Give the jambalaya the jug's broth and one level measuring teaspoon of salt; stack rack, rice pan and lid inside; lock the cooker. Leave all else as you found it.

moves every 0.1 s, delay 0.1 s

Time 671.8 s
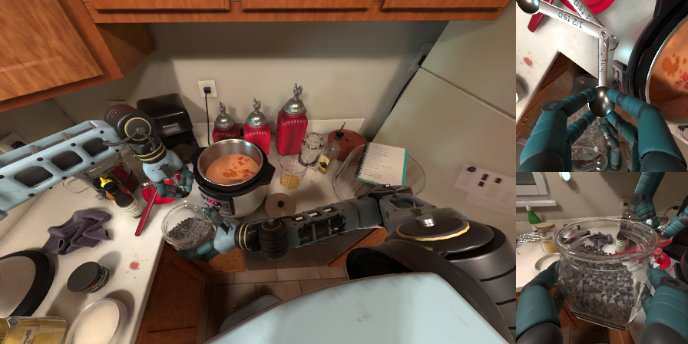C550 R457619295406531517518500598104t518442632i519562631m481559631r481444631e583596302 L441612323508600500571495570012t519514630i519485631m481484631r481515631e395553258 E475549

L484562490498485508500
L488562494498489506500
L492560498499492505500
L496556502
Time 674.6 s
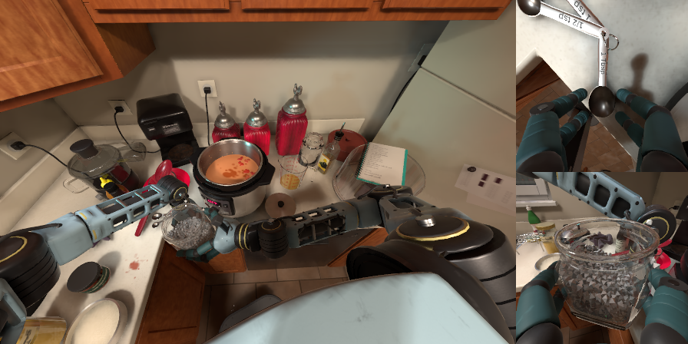C550 R457619295406531517518500598104t518442632i519562631m481559631r481444631e583596302 L434664324497600497556504582038t518527631i519473631m481473631r481527631e406575263 E475549

hold
L500499499
hold
L500499499
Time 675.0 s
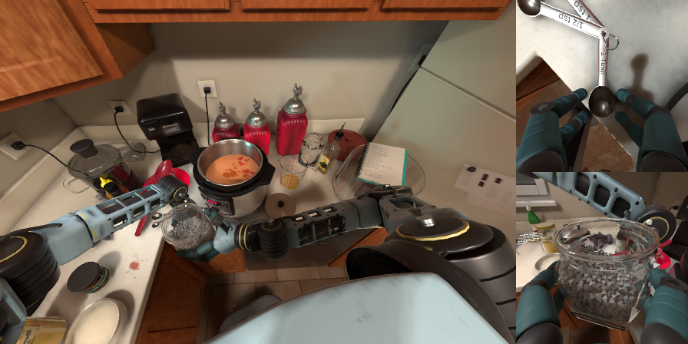C550 R457619295406531517518500598104t518442632i519562631m481559631r481444631e583596302 L434664324497600497556504582038t518527631i519473631m481473631r481527631e406575263 E475549

hold
hold
hold
R500495500502501500500 L500492497
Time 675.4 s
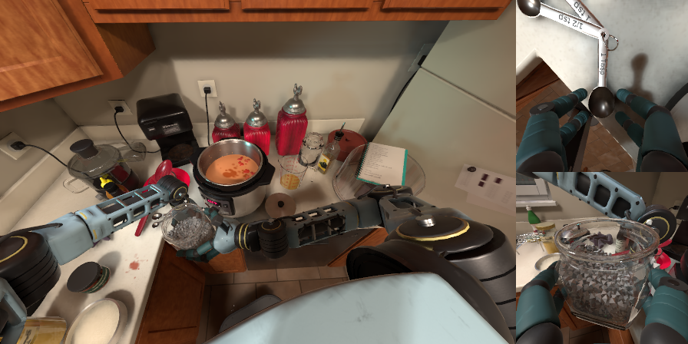C550 R457619295406531517518500598104t518442632i519562631m481559631r481444631e583596302 L434664324497600497556504582038t518527631i519473631m481473631r481527631e406575263 E475549

R499492502504502500500 L499482496
R497486506507505499500 L490468493501500502500
R494481509510507498500 L479458490502501503500
R492477511512508498500 L466453488504501505500
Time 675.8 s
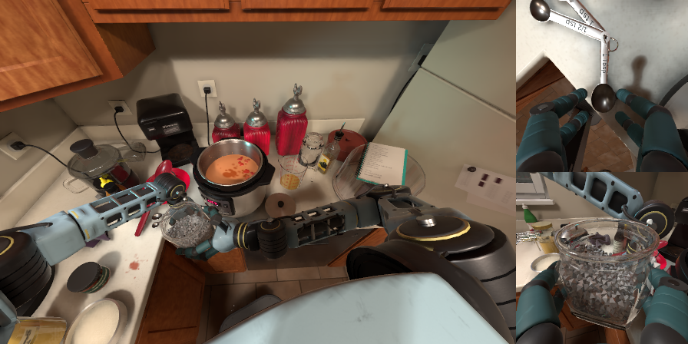C550 R456617297408531522521494598104t518442632i519562631m481559631r481444631e581597303 L432657323496600498556504582038t518527631i519473631m481473631r481527631e400570260 E475549

R491476513513508497500 L455454487505501507500
R490475513512509497500 L449456487506501508500e469469471
R490473513511510497500e471502510 L447457487506501508500
R489471512509512497500e467503510 L448456487506502508500
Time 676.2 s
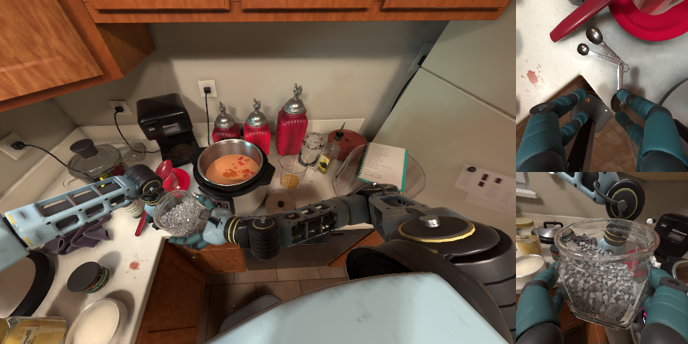C550 R453609303412531536531479593104t518442632i519561631m481559631r481444631e573598306 L416641319488599506557502582038t518527631i519473631m481473631r481527631e389559250 E475549

R489469512507513498500e463504508 L449455487506502509500
R489468510505514499500e461505506 L450453487506501509500
R489468509504514499500 L451452487506501508500
R489467508502514500500 L453450488506501508500
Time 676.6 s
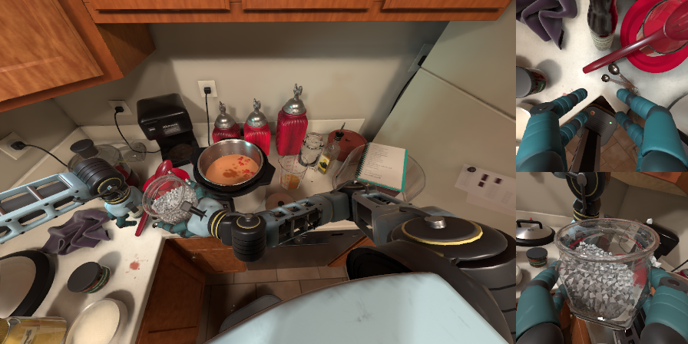C550 R449599308420531552544471585104t518441632i519561631m481559631r481444631e560600308 L398625316479597514559501581038t518527631i519473631m481473631r481527631e381551237 E475549

R489466508501514501500 L454449489506501508500
R490466507500515501500 L456448489505501507500
R491466506499515502500e454496499 L457447489505501507500
R491466505499515502500 L458446489505501507500
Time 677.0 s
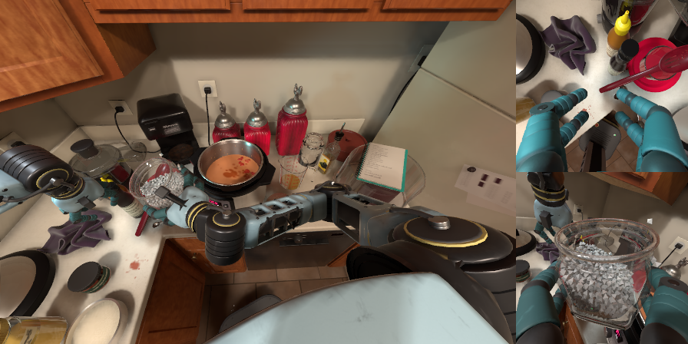C550 R445589312430531565558470576104t518441632i519561631m481559631r481444631e544601308 L381607313471593522560500580038t518527631i519473631m481473631r481527631e378547225 E475549

R491466506499515503500 L459446490505501507500
R491468505499514503500 L461447490505500507500
R493470505499513503500 L464451491505500507500
R495476503499510502500 L472461492504500506500
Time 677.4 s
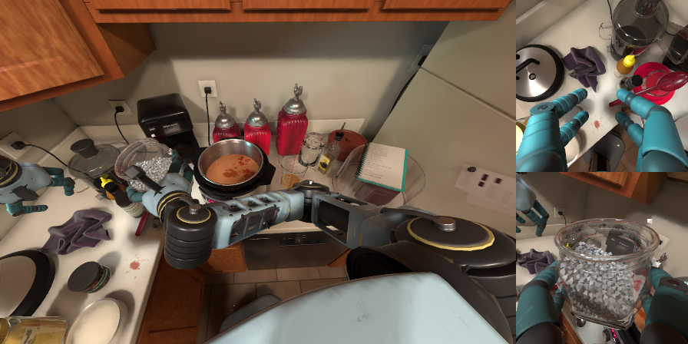C550 R442578315442531575571474565104t518442632i519561631m481559631r481444631e529598306 L366589310464589528561500579038t518527631i519473631m481473631r481527631e377544217 E475549

R498482502500507502500 L481473494503500504500
R500489500500504501500e490492501 L491484496
hold
hold
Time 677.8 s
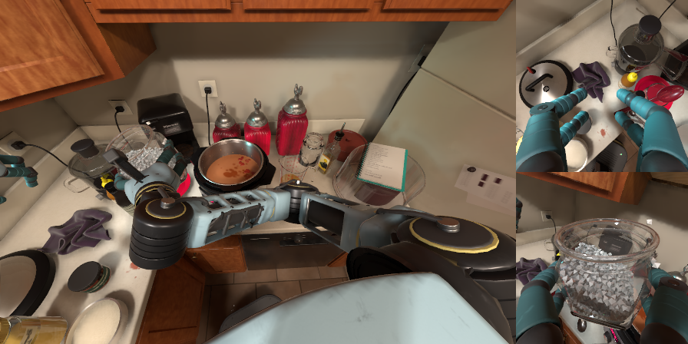C550 R440573316448531580577475559104t518442632i519561631m481559631r481444631e525595306 L359580308461587531561499579038t518527631i519473631m481473631r481527631e377543215 E475549

hold
hold
hold
hold
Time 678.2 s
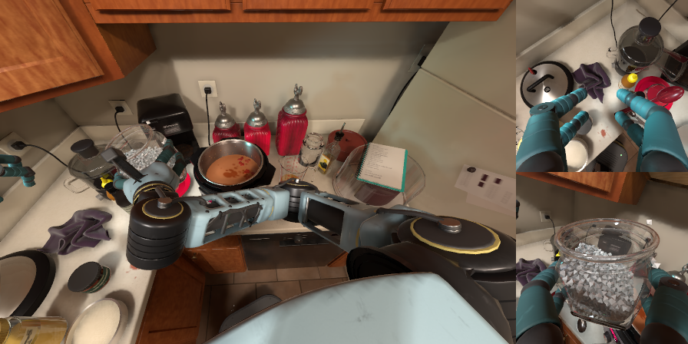C550 R440573316448532580577475559104t518442632i519561631m481559631r481444631e524595306 L359580308460586531561500579038t518527631i519473631m481473631r481527631e377543215 E475549

R504497499 L504499499
R504497499501500500500
R504497499
hold
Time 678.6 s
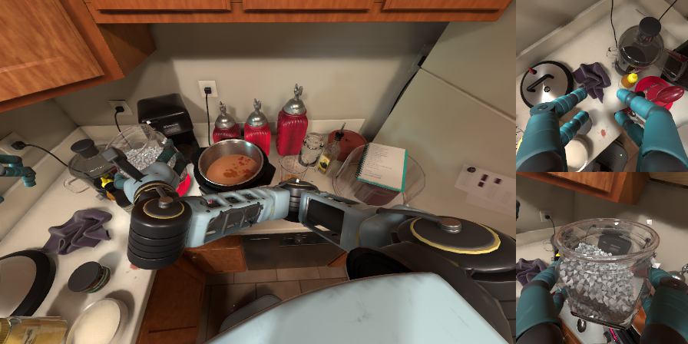C550 R441573316449531580577475559104t518442632i519561631m481559631r481444631e525595306 L359580308460586531561500579038t518527631i519473631m481473631r481527631e377543215 E475549

hold
hold
hold
B501500507
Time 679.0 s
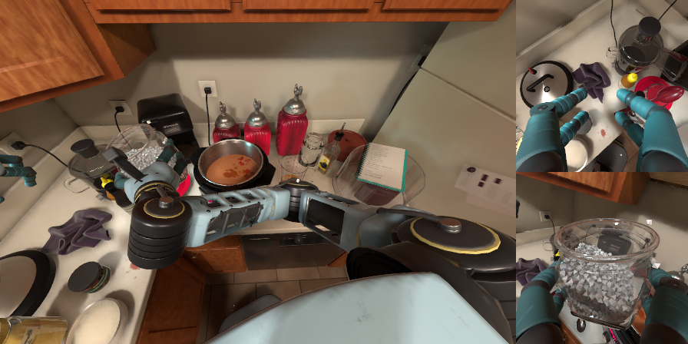C550 R441573316449531580577475559104t518442632i519561631m481559631r481444631e525595306 L359580308460586531561500579038t518527631i519473631m481473631r481527631e377543215 E475549

B502501520
B504501535
B506501548
B507501559
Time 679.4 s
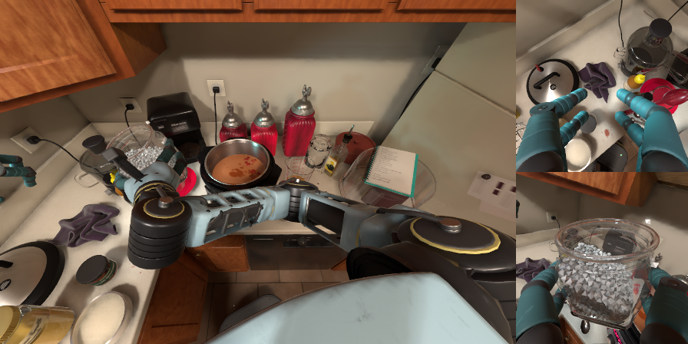C550 R440573316449531580577475559104t518442632i519561631m481559631r481444631e524595306 L359580308460586531561500579038t518527631i519473631m481473631r481527631e376543215 E475549

B507502566
B507502570
B508502570
B508502567
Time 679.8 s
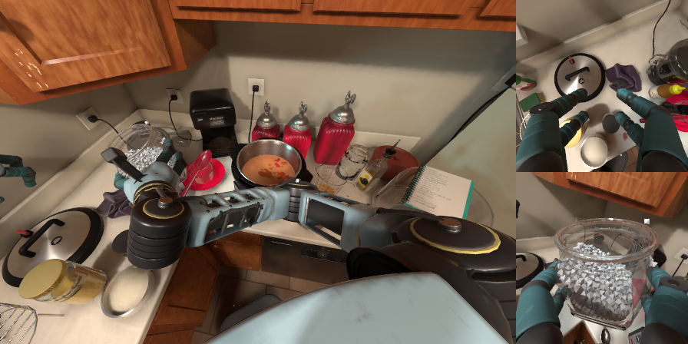C550 R441573316449531580577475559104t518441632i519561631m481559631r481444631e522595307 L359580308461587531561500579038t518527631i519473631m481473631r481527631e377543212 E475549

L503498499 B507502561
R503498499501500500500 B506502552
B504501539
B502500525
